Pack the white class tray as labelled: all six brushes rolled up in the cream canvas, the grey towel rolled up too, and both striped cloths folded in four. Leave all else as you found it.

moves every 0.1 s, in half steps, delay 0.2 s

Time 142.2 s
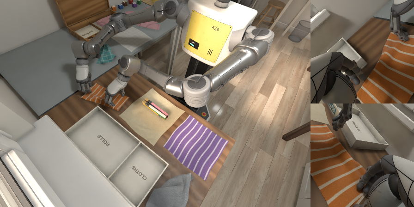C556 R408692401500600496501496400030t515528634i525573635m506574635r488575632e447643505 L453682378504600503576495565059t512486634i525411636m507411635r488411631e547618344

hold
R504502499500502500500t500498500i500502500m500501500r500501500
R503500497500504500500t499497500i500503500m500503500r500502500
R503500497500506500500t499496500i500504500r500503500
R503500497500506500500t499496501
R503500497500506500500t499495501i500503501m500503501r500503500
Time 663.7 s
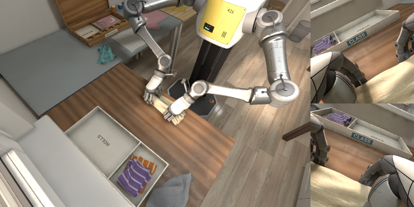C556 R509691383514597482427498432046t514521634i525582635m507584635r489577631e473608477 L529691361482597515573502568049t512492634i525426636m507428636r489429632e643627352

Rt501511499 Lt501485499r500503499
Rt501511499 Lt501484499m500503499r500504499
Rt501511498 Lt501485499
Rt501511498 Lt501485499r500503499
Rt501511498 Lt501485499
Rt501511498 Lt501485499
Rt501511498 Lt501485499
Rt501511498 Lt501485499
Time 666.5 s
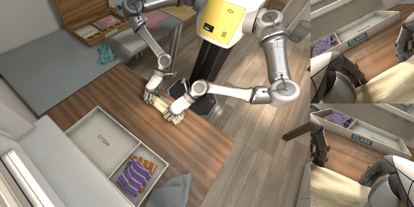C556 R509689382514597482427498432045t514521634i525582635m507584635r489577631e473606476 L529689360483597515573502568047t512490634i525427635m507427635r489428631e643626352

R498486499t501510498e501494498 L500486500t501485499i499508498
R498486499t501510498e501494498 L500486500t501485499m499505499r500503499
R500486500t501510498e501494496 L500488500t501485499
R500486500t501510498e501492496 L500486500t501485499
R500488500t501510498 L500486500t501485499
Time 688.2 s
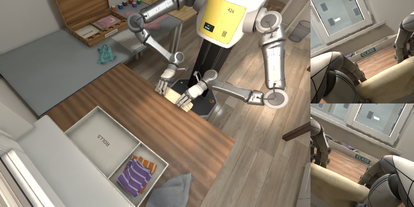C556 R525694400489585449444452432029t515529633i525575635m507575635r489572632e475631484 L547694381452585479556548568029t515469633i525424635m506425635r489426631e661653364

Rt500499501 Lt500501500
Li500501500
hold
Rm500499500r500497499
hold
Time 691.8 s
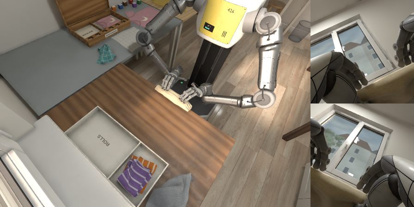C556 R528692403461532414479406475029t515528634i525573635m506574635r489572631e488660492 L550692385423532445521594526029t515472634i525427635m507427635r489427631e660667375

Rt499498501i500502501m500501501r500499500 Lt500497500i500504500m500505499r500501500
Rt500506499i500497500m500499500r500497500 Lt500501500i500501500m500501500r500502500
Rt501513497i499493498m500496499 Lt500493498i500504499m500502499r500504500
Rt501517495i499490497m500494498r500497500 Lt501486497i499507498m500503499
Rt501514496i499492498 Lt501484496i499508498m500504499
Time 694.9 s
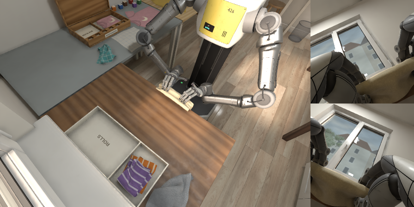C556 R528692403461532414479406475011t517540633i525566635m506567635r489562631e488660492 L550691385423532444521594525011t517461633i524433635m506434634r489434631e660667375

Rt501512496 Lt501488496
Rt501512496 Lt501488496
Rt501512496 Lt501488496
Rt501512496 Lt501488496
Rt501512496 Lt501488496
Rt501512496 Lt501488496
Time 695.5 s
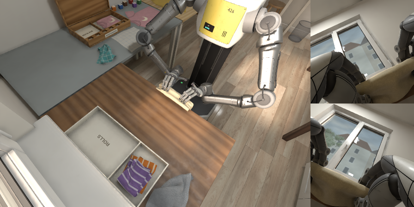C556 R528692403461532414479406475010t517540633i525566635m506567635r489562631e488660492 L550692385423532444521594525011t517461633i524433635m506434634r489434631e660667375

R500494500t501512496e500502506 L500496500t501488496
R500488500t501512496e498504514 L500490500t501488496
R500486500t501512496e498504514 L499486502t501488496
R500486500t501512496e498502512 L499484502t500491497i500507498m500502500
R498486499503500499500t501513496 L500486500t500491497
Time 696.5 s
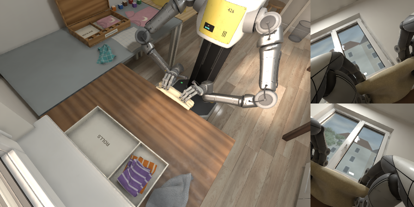C556 R527687402461534414478406473009t517540633i525565635m506566635r489562632e486659496 L549687384423534445522594527009t517460633i525434635m506436634r489436631e661665373

R497488497t501513496 L497486497t501488496i499509497r500501500e495492490
R497486497503500499500t501513495 L497486497503500499500t501488496e493490489
R495486496503500497500t501513495 L495486496503500497500t501488496
R494486494503500497500t501513496r500499500 L494486494503500497500t501488496r500502499
R494486492503500497500t501513496 L492486491503500497500t501488496
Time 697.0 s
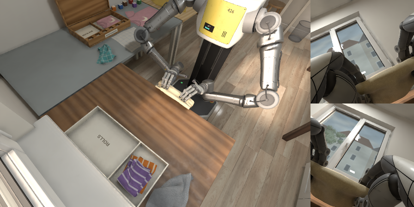C556 R526684401462537415476408471009t517540633i524565635m506566635r489562631e485657496 L548684383424537446524593529009t517460633i525435635m506437634r489437631e661662371

R492486491504500495500t501513496 L492486491506500496500t501488496
R490486491506500496500t501513496 L490486491506500496500t501488496r500501500
R489486488506500496500t501513496 L491488489506500496500t501488496
R490486486506500496500t501513495e490480493 L489488488506500496500t501488496
R488486486506500494500t501513495i499490497e490480493 L489486488506500496500t501488496
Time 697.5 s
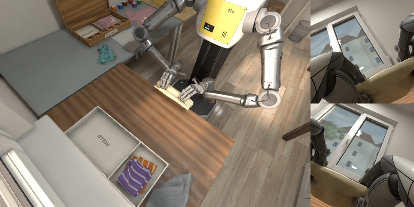C556 R524681398463542417472410466009t517540633i524565635m506566635r489561632e482654496 L546681380426542448528590534009t517460633i525435635m506437634r489437631e661660369

R488488486506500494500t501513495e489482494 L488486486506500494500t501488496
R489488488506500494500t501513496 L490488486506500494500t501488496
Rt501513496 L494492494t501488496
R500496500t501513496 Lt501488496
Rt501514496 Lt501488496
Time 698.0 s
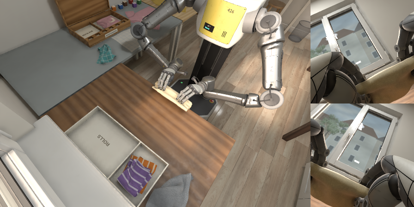C556 R521678394465548420468413462009t517540633i525565635m506566635r489561632e480650494 L543678376428548450532587538009t517460633i525435635m506437634r489437631e660657367

Rt501514496 Lt501488496
Rt501514495 L502498501t501488496
Rt501514495m500495499 Lt501488496
Rt501514495r500498500 Lt501488496
Rt501514495 Lt501488496
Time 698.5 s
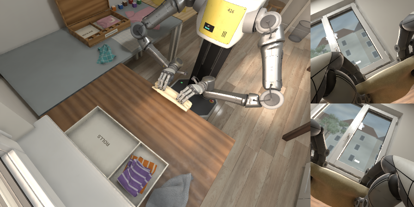C556 R521678394465548420468413462009t517540633i525565635m506566635r489561632e480650494 L543678376428548450532587538009t517460633i525435635m506437634r489437631e660657367

Rt501514495 Lt501488496
Rt501514495m500495498 Lt501488496
Rt501514495 Lt501488496
Rt501514495r500499499 Lt501488496
Rt501514495 Lt501488496
Rt501514495 Lt501488496
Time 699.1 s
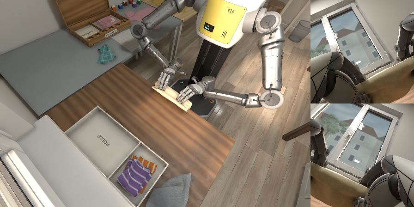C556 R521678394465548420468413462009t517540633i525565635m507565635r489561632e480650494 L543678376428548450532587538009t517460633i525435635m506437634r489437631e660657367

Rt501514495 Lt501488496
Rt501514495 Lt501488496
Rt501514495 Lt501488496
Rt501514495 Lt501488496
Rt501514495 Lt501488496
Rt501514495 Lt501488496
Rt501514495 Lt501488496
Rt501514495 Lt501488496
Rt501514495 Lt501488496
Rt501514495 Lt501488496
R499498502502500501500t501514495 Lt501488496
R493494496503500499500t501514495 L493494496503500499500t501488496
R484490484503500497500t501514495 L483490486505500497500t501488496
R478488478506500496500t501514495 L479486481506502496500t501488496e485480487
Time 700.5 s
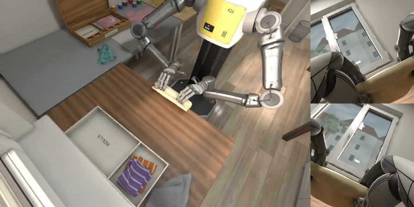C556 R520678394465549420468414461009t517540633i525565635m507565635r489561632e480649494 L542678376428549450532586539009t517460633i525435635m506437634r489437631e659657367

R478486478506500496500t501514495 L478486478506502496500t501488496e484478484
R480486479506500496500t501514495 L478486478506500496500t501488496e485482487
R479488481506500496500t501514495 L480486479506500496500t501488496e485484489
R477486480506500496500t501514495 L480486479506500496500t501488496
R478486478506500496500t501514495 L480486479506500496500t501488496
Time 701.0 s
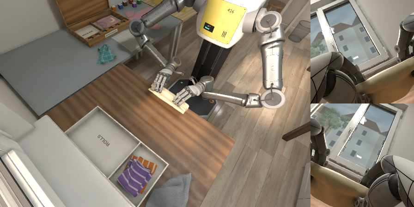C556 R514675388467555423464417457009t517540633i525565635m507565635r489561632e477644493 L536675369430555454536583544009t517460633i525435635m506437634r489437631e656652363

R478486478506500496500t501514495e490474491 L480486479506500496500t501488496
R477486480506500496500t501514495e490472491 L480486479504500495500t501488496
R477486480506500496500t501514495e492476493 L478486478504500495500t501488496
R477486480506500496500t501514495e494480494 L477486480506500496500t501488496
R478486478506500496500t501514495e494480494 L479486481506500496500t501488496
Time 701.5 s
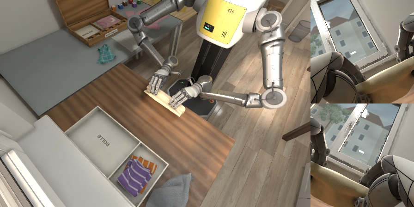C556 R508673381470560426461421452009t517540633i525565635m507565635r489561632e475638492 L530673363433560457540579547009t517460633i525435635m506437634r489437631e652648361

R480486479506500496500t501514495e494480492 L480486479506500496500t501488496
R480486479506500496500t501514495e494480492 L480486479506500496500t501488496
R480486479506500496500t501514495e496482492 L480486479506500496500t501488496
R479486481506500494500t501514495e496480492 L478486478506500496500t501488496
R477486480506500496500t501514495e497480491 L478486478506500496500t501488496
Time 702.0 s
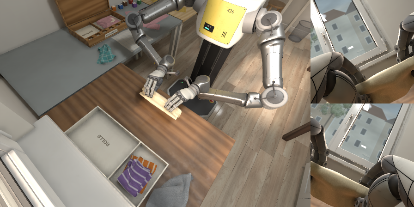C556 R502670375473565429457426448009t517540633i525565635m507565635r489561632e473633490 L524670357436566460543574552009t517460633i525435635m506437634r489437631e648643358

R478486478506500496500t501514495e497480491 L479486481506500496500t501488496
R477486480504500495500t501514495e497480491 L479486481505500497500t501488496
R485488487503500497500t501514495 L486490485503500497500t501488496
Rt501514495 Lt501488496
Rt501514495 Lt501488496
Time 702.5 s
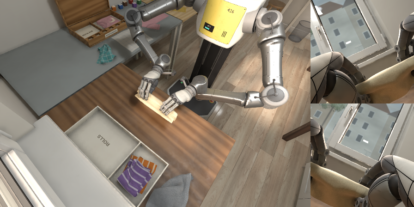C556 R496667369476570433454431445009t517540633i525565635m507565635r489561632e472628488 L518667351438570464546569555009t517460633i525435635m506437634r489437631e644639357

Rt501514495 L503496503t501488496
Rt501514495 Lt501488496
Rt501514495 Lt501488496
Rt501514495 Lt501488496
Rt501514495 L502498501t501488496
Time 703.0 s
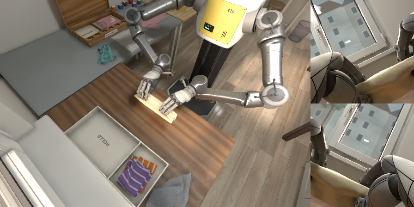C556 R496667369476570433454431445009t517540633i525565635m507565635r489561632e472627488 L518667351439570464546569555009t517460633i525435635m506437634r489437631e644639357

Rt501514495 Lt501488496
Rt501514495 Lt501488496
Rt501514495 Lt501488496
Rt501514495 Lt501488496
Rt501514495 Lt501488496
Rt501514495 Lt501488496
Rt501514495 Lt501488496 B501500500
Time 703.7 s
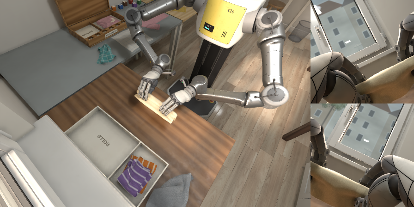C556 R496667369476570433454431445009t517540633i525565635m507565635r489561632e472627488 L518667351439570464546569555009t517460633i525435635m506437634r489437631e644639357

Rt501514495 Lt501488496 B502500500
Rt501514495 Lt501488496 B504501500
Rt501514495 Lt501488496 B505501500
Rt501514495 Lt501488496 B507501500
Rt501514495 Lt501488496 B508501500
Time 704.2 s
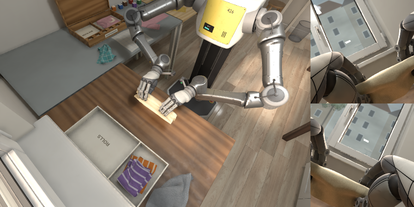C556 R495667368476570433454431445009t517540633i525565635m507565635r489561632e472627487 L517667350439570463546569555009t517460633i525435635m506437634r489437631e643639355

Rt501514495 Lt501488496 B509501500
Rt501514495 Lt501488496 B509501500
Rt501514495 Lt501488496 B510501500
Rt501514495 Lt501488496 B510502500
Rt501514495 Lt501488496 B510502500
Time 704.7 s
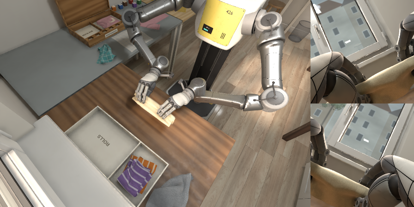C556 R493667364476570433454431445009t517540633i525565635m507565635r489561632e469627483 L515667346439570463546569555009t517460633i525435635m506437634r489437631e641639351

Rt501514495 Lt501488496 B510501499
Rt501514495 Lt501488496 B509501499
R499498502t501514495 Lt501488496 B509501500
Rt501514495 Lt501488496 B508501500
Rt501514495 Lt501488496 B507501500
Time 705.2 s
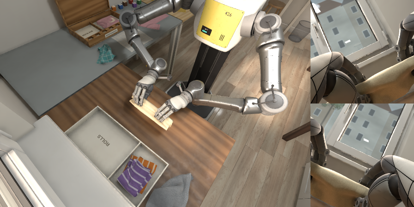C556 R490667360475570433454431445009t517540633i525565635m507565635r489561632e466627478 L512667341439570464546569555009t517460633i525435635m506437634r489437631e638639347

Rt501514495 Lt501488496 B506501500
Rt501514495 Lt501488496 B504501500
Rt501514495 Lt501488496 B503501500
Rt501514495 Lt501488496
Rt501514495 Lt501488496
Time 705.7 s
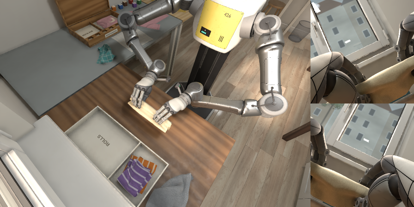C556 R488667357475570433454431445009t517540633i525565635m507565635r489561632e465627476 L510667339439570464546569555009t517460633i525435635m506437634r489437631e636639344

Rt501514495 Lt501488496 B501500500
Rt501514495 Lt501488496 B503500500
Rt501514495 Lt501488496 B505500500
Rt501514495 Lt501488496 B506501500
Rt501514495 Lt501488496 B508501500
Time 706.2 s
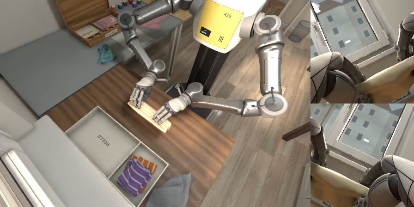C556 R488667356475570433454431445009t517540633i525565635m507565635r489561632e464627475 L510667338439570464546569555009t517460633i525435635m506437634r489437631e636639343

Rt501514495 Lt501488496 B509501500
Rt501514495 Lt501488496 B509501500
Rt501514495 Lt501488496 B509502500
Rt501514495 Lt501488496 B510502500
Rt501514495 Lt501488496 B510501500
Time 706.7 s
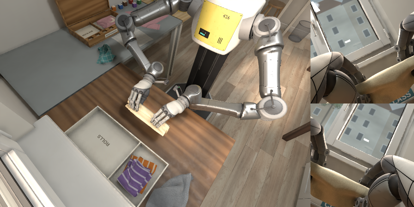C556 R485667352475570433454431445009t517540633i525565635m507565635r489561632e462627471 L507667334439570464546569555009t517460633i525435635m506437634r489437631e633639339

Rt501514495 Lt501488496 B510501499
Rt501514495 Lt501488496 B510501499
Rt501514495 Lt501488496 B509501500
Rt501514495 Lt501488496 B508501500
Rt501514495 Lt501488496 B507501500
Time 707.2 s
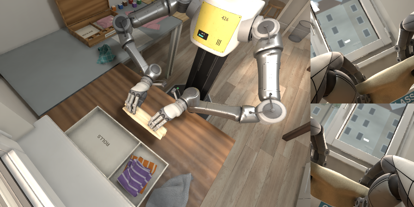C556 R482667347475570433454431445009t517540633i525565635m507565635r489561632e459627466 L504667329439570464546569555009t517460633i525435635m506437634r489437631e630639334

Rt501514495 Lt501488496 B506501500
Rt501514495 Lt501488496 B505501500
Rt501514495 Lt501488496
Rt501514495 Lt501488496
Rt501514495 Lt501488496 B501500500
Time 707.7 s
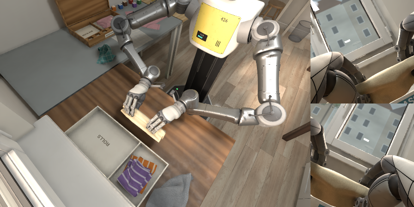C556 R480667345475570433454431445009t517540633i525565635m507565635r489561632e457627464 L502667326439570464546569555009t517460633i525435635m506437634r489437631e628639332

Rt501514495 Lt501488496 B502500500
Rt501514495 Lt501488496 B503501500
Rt501514495 Lt501488496 B505501500
Rt501514495 Lt501488496 B506501500
Rt501514495 Lt501488496 B507501500
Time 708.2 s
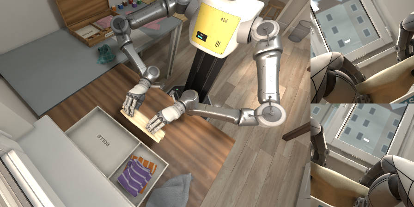C556 R480667344475570433454431445009t517540633i525565635m507565635r489561632e456627463 L502667325438570464546569555009t517460633i525435635m506437634r489437631e628639331

Rt501514495 Lt501488496 B508501500
Rt501514495 Lt501488496 B509501500
Rt501514495 Lt501488496 B510501500
Rt501514495 Lt501488496 B510501500
Rt501514495 Lt501488496 B510502500
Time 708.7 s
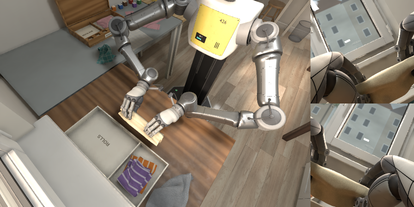C556 R477667340475570433454431445009t517540633i525565635m507565635r489561632e454627459 L499667322438570464546569555009t517460633i525435635m506437634r489437631e625639327

Rt501514495 Lt501488496 B510502500
Rt501514495 Lt501488496 B510501500
Rt501514495 Lt501488496 B509501500
Rt501514495 Lt501488496 B508501499
Rt501514495 Lt501488496 B507501499
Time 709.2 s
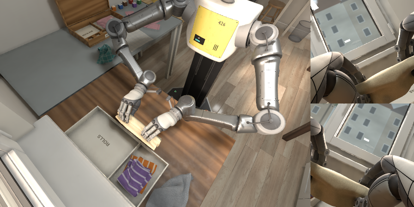C556 R475667335475570433454431445009t517540633i525565635m507565635r489561632e451627454 L497667317438570464546569555009t517460633i525435635m506437634r489437631e623639322

Rt501514495 Lt501488496 B506501500
Rt501514495 Lt501488496 B505501500
Rt501514495 Lt501488496 B504500500
Rt501514495 Lt501488496
Rt501514495 Lt501488496 B501500500
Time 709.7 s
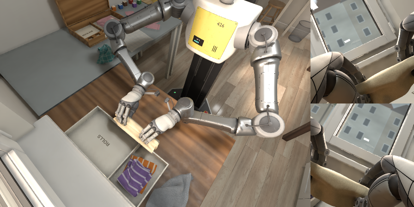C556 R473667333475570433454431445009t517540633i525565635m507565635r489561632e449627452 L495667314438570464546569555009t517460633i525435635m506437634r489437631e621639320

Rt501514495 Lt501488496 B502501500
Rt501514495 Lt501488496 B503501500
Rt501514495 Lt501488496
Rt501514495 Lt501488496
Rt501514495 Lt501488496
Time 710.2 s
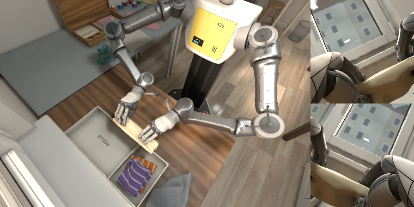C556 R472667332475570433454431445009t517540633i525565635m507565635r489561632e449627451 L494667313438570464546569555009t517460633i525435635m506437634r489437631e620639319

Rt501514495 Lt501488496
Rt501514495 Lt501488496
Rt501514495 Lt501488496
Rt501514495 Lt501488496
Rt501514495 Lt501488496
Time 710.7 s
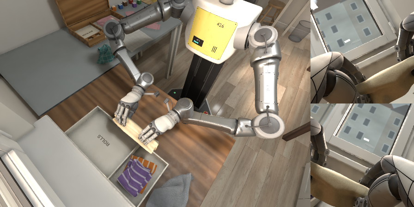C556 R472667332475570433454431445009t517540633i525565635m507565635r489561632e449627451 L494667314438570464546569555009t517460633i525435635m506437634r489437631e620639319

Rt501514495 Lt501488496
Rt501514495 Lt501488496
Rt501514495 Lt501488496
Rt501514495 Lt501488496
Rt501514495 Lt501488496
Rt501514495 Lt501488496
Rt501514495 Lt501488496
Rt501514495 Lt501488496
Rt501514495 Lt501488496
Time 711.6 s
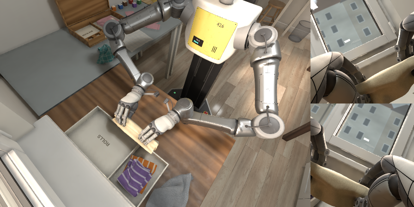C556 R472667332475570433454431445009t517540633i525565635m507565635r489561632e449627451 L494667314438570464546569555009t517460633i525435635m506437634r489437631e620639319

Rt501514495 Lt501488496
Rt501514495 Lt501488496
Rt501514495 Lt501488496
Rt501514495 Lt501488496
Rt501514495 Lt501488496
Rt501514495 Lt501488496
Rt501514495 Lt501488496
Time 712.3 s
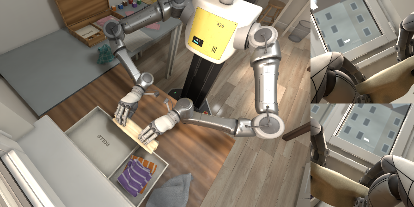C556 R472667332475570433454431445009t517540633i525565635m507565635r489561632e449627451 L494667314438570464546569555009t517460633i525435635m506437634r489437631e620639319

Rt501514495 Lt501488496
Rt501514495 Lt501488496
Rt501514496 Lt501488496
Rt501514495 Lt501488496
Rt501514495 Lt501488496
Rt501514495 Lt501488496
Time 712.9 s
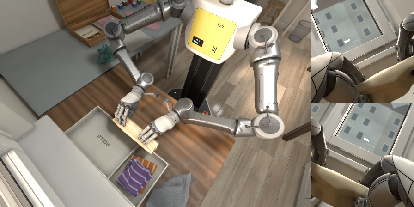C556 R472667332475570433454431445009t517540633i525565635m507565635r489561632e449627451 L494667314438570464546569555009t517460633i525435635m506437634r489437631e620639319

Rt501514495 Lt501488496
Rt501514495 Lt501488496
Rt501514495 Lt501488496
Rt501514495 Lt501488496
Rt501514495 Lt501488496
Rt501514495 Lt501488496
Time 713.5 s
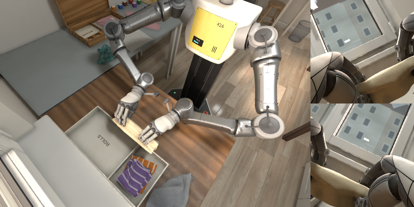C556 R472667332475570433454431445009t517540633i525565635m507565635r489561632e449627451 L494667314438570464546569555009t517460633i525435635m506437634r489437631e620639319

Rt501514495 Lt501488496
Rt501514495 Lt501488496
Rt501514495 Lt501488496
Rt501514495 Lt501488496
Rt501514495 Lt501488496
Rt501514495 Lt501488496
Rt501514495 Lt501488496
Rt501514495 Lt501488496
Rt501514495 Lt501488496
Rt501514495 Lt501488496
Rt501514495 Lt501488496
Rt501514495 Lt501488496
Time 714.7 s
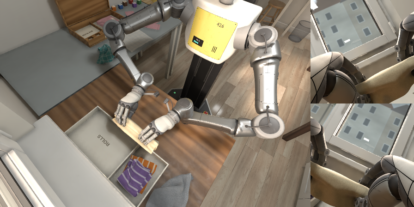C556 R472667332475570433454431445009t517540633i525565635m507565635r489561632e449627451 L494667314438570464546569555009t517460633i525435635m506437634r489437631e620639319

Rt501514495 Lt501488496
Rt501514495 Lt501488496
Rt501514495 Lt501488496
Rt501514495 Lt501488496
Rt501514495 Lt501488496
R492500499t501514495 L492498499t501488496
R477502495503500499500t501514495 L477502495503500499500t501488496
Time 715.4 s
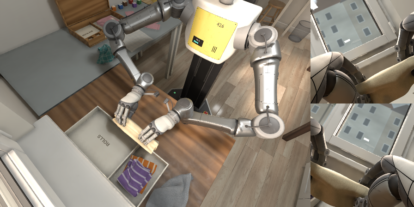C556 R472667332475570433454431445009t517540633i525565635m507565635r489561632e449627451 L494667314438570464546569555009t517460633i525435635m506437634r489437631e620639319

R465502493503500497500t501514495 L465504491503500497500t501488496
R461502492503500497500t501514495 L463502490503500497500t501488496
R463502492503500497500t501514495e496486501 L463502492503500497500t501488496
R465502491503500497500t501514495 L465502491t501488496
R465502491503500497500t501514495 L467502491503500499500t501488496e463494505
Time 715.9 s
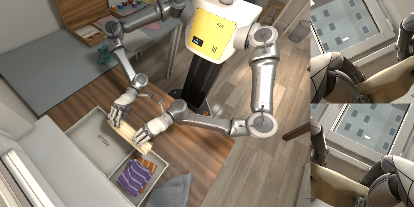C556 R463669329477572435452433443009t517540633i525565635m507565635r489561632e448625452 L485669311440572466548567557009t517461633i525435635m506437634r489437631e612639320

R465504493503500497500t501514495 L465502491505500497500t501488496
R463502492503500499500t501514495 L463502492t501488496
R463504492503500499500t501514495 L465502493503500499500t501488496
R465502491503500497500t501514495 L465502491503500497500t501488496
R465502491503500497500t501514495e500492494 L465502491503500497500t501488496
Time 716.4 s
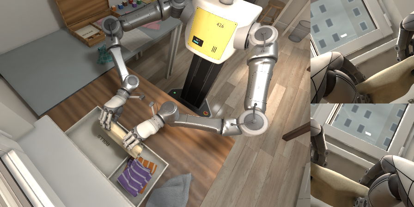C556 R453670327479575437451436441009t517540633i525565635m507565635r489561632e447624453 L475670308442575468549564559009t517461633i525435635m506437634r489437631e603638321

R465502491503500497500t501514495 L467502491503500499500t501488496
R463502490503500497500t501514495 L465502491503500499500t501488496e461492510
R465502491503500499500t501514495 L465502491503500499500t501488496
R465502491503500499500t501514495 L465502491503500497500t501488496
R465502491503500497500t501514495 L465502491503500497500t501488496
